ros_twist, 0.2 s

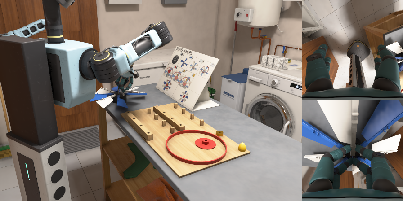R 447 -8 83, -4 24 -97, -99 15 8, 5, tips 19 -9 130, 19 12 131, -19 5 130, -19 -4 130. L 349 402 216, 0 0 -100, 57 -82 0, 112, tips 19 66 131, 19 -66 131, -19 -66 131, -19 66 131. Base. Camera -609 -862 553, 78 50 -37, 54 -84 0

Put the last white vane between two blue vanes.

right_twist: {linear: {x: -0.001, y: 0.005, z: -0.026}, angular: {x: 0.14, y: -0.02, z: 0.00}}
right_gripper: {position: 0.000}
right_thumb: {thumb_x: 0.000, thumb_y: 0.000, thumb_z: 0.000}
right_index: {index_x: 0.000, index_y: 0.000, index_z: 0.000}
right_middle: {middle_x: 0.000, middle_y: 0.000, middle_z: 0.000}
right_ring: {ring_x: 0.000, ring_y: 0.000, ring_z: 0.000}
left_twist: {linear: {x: 0.000, y: 0.000, z: 0.000}, angular: {x: 0.00, y: 0.00, z: 0.00}}
left_gripper: {position: 0.112}
left_thumb: {thumb_x: 0.000, thumb_y: 0.000, thumb_z: 0.000}
left_index: {index_x: 0.000, index_y: 0.000, index_z: 0.000}
left_middle: {middle_x: 0.000, middle_y: 0.000, middle_z: 0.000}
left_ring: {ring_x: 0.000, ring_y: 0.000, ring_z: 0.000}
cmd_vel: {linear: {x: 0.000, y: 0.000}, angular: {z: 0.00}}
